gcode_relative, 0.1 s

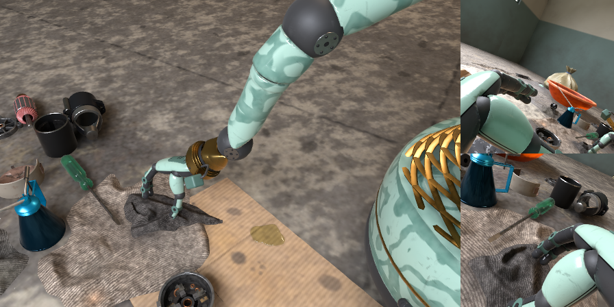R 510 -237 33, 37 20 -91, 61 -79 7, 56, tips 13 5 104, 18 73 105, 4 74 105. L 283 89 153, 35 -92 -17, -92 -30 -25, 81, tips 13 10 103, 18 -89 104, 3 -89 105. Camera 470 234 563, -14 -73 -67, -98 20 -1

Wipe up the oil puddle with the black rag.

T1 G91 G1 X0.5 Y0.8 Z-4.3 A0.0 B0.0 C0.0 S46.1
T1 M100 (thumb) 0.0 1.0 0.0
T1 M100 (index) 0.0 -1.5 0.0
T1 M100 (middle) 0.0 -1.2 0.0
